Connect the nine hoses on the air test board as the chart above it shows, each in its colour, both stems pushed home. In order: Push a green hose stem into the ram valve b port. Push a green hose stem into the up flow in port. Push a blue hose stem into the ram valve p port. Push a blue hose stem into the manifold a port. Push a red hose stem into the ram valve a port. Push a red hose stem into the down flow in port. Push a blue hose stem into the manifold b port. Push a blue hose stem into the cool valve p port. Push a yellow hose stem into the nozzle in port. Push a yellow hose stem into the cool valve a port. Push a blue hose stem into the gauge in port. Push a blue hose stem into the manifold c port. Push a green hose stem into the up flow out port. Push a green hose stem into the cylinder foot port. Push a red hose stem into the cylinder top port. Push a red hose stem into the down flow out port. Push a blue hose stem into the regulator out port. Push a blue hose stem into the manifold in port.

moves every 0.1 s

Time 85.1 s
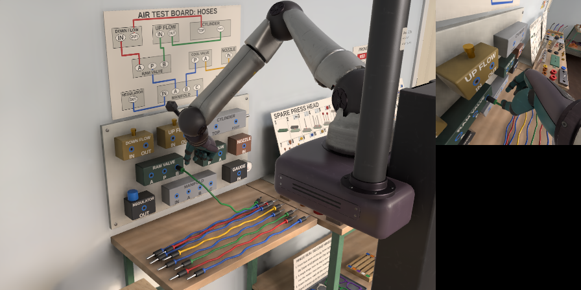C520 R481627568462587532563500577010t515529624i515565626m507543573r490541564l478539559e545522547

R523502513491477487500r500499501
R523505514492478487500r500499501
R522507514493478487500
R522509514494478486500r500500501e522494503
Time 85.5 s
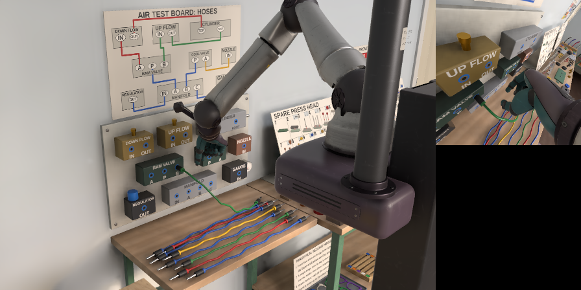C520 R489629573471595514541499591011t515529624i515565626m507544574r490540565l478539559e554517547

R521511513494478486500
R520513513495478485500
R520515514496478485500
R519516514497478485500
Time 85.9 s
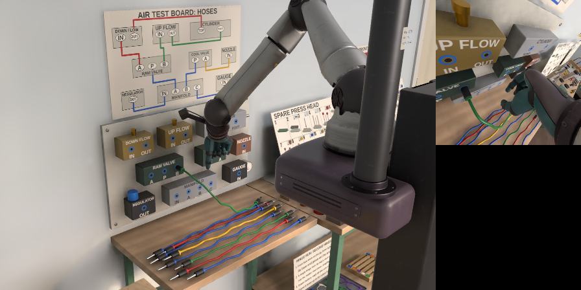C520 R495633576484599503518500598011t515529624i515565626m507544574r490541566l479539559e559516548

R519516514498478485500
R519517513499478485500
R519517513500478484500
R519518512501477484500
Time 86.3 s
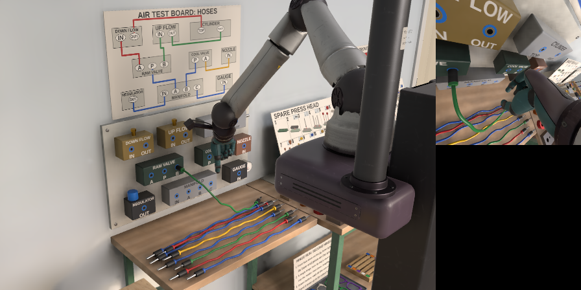C520 R502638581500600500495500600011t515529624i515565626m507544574r490541566l479539559e559516548

R519518512502477484500
R519519512503478485500
R519519513504478485500e497511504
R519519512505478486500
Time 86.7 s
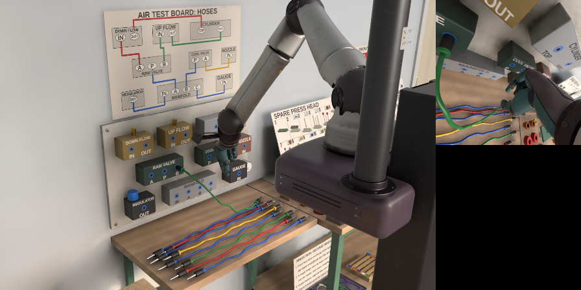C520 R508644585516599505471500596011t515529624i515565626m507544574r490541566l479539559e558518549

R519519512505478486500
R519520512506478486500
R518520511507478486500
R518520511508478486500
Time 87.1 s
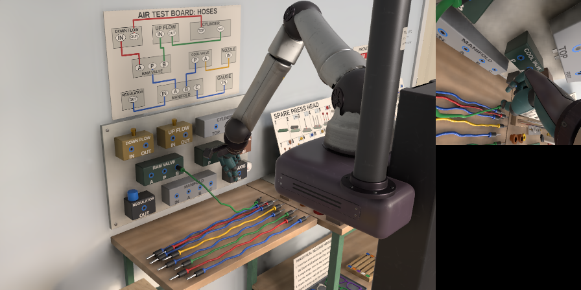C520 R514650589528595517449500586011t515529624i515565626m507544574r490541566l479539559e557522550

R519521510509478487500
R520521511510478488500e505521508
R520522510510478489500e508524509
R520521511511478489500e510525509
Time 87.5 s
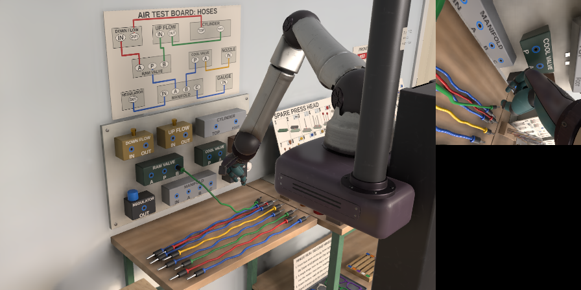C520 R520657594534588533431500572011t515529624i515565626m507544574r490541566l479539559e557528552

R520522510511477490500
R520522510512477490500
R522523511513478491500
R525527512513479492500
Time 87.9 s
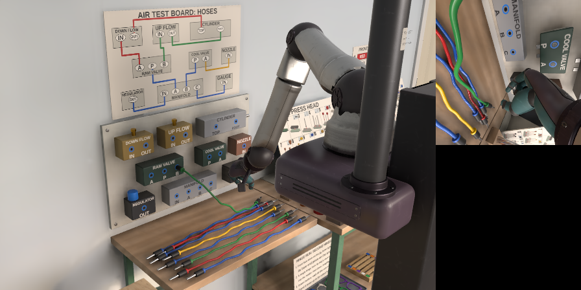C520 R526663598533579552415500553011t515529624i515565626m507544574r490541566l479539559e560536555

R528530514512481493500
R528530515509485495500
R525527514
R518518510503495499500e516520503
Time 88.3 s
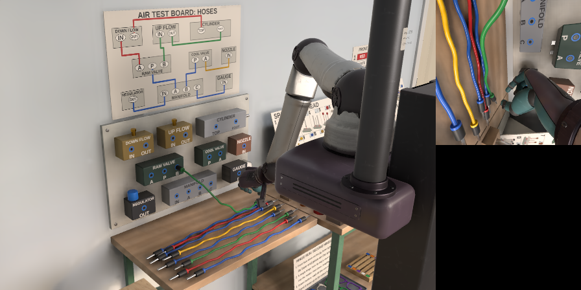C520 R533672603528572564408500540011t515529624i515565626m507544574r490541566l479539559e565546557

R510510505
hold
hold
hold
hold
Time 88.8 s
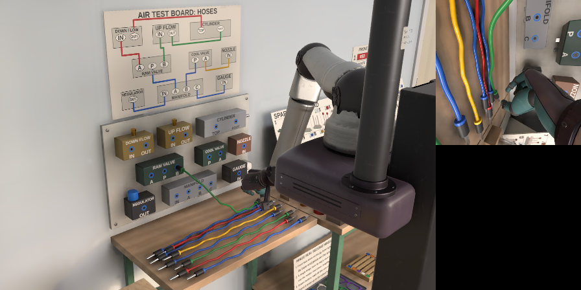C520 R535674604527571565408500539011t515529624i515565626m507544574r490541566l479539559e568549558

hold
hold
R500499499
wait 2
R496502501500501500500t500503500i500496499
R492505502t501511497i501488496m500500498r500500498l500500498
R490509503t501505499i501494499m500500499r500500499l501500500
R490511503501501500500t500498501i499503501m499500500r500500501l500500501
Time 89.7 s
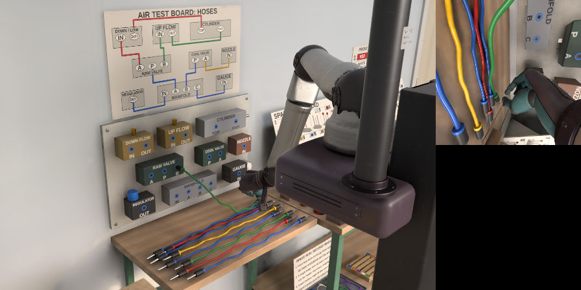C520 R533676605528571564408500540000t516536623i516557624m507544573r490540565l479539559e566551557

R492512502i499507502r500500501
R494510502m500500501
R495507501
hold
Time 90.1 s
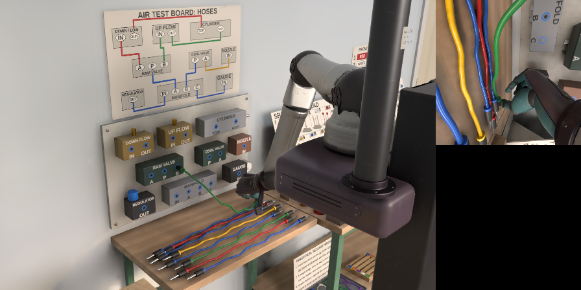C520 R531679606529571565409500540008t514530625i515563625m506544574r490540566l478539560e564554557

R500504499
R504505498
R505507498t503501499
R504508498
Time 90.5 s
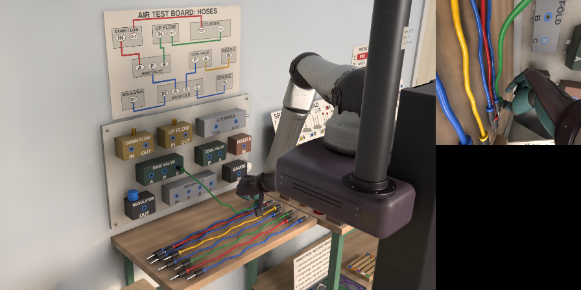C520 R531680606529570565409500540009t511529624i515563625m506544574r490540566l478539560e564555557

R502507499t505502499
R501506499t507502500
hold
Rt510503501
Rt511503501
Rt512503501
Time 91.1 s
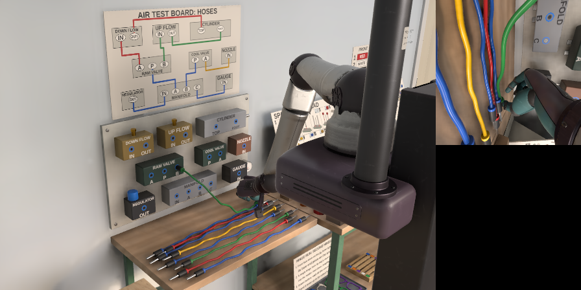C520 R531680606529570565409500541009t510529624i515563625m506544574r490540566l478539560e563556557

Rt513504501
R502504500t514504500
R502501500
R501499500t515504500
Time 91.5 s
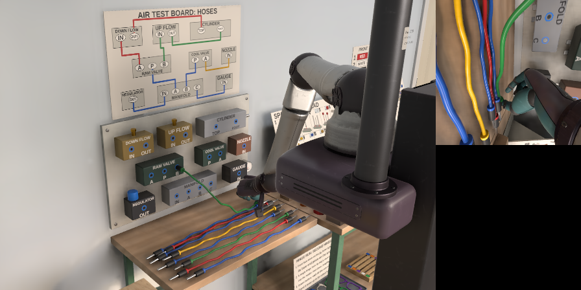C520 R532680606529570565409500541009t512530624i515563625m506544574r490540566l478539560e563556557

R498498501t515504500
R495499501
R493503501
R493506501
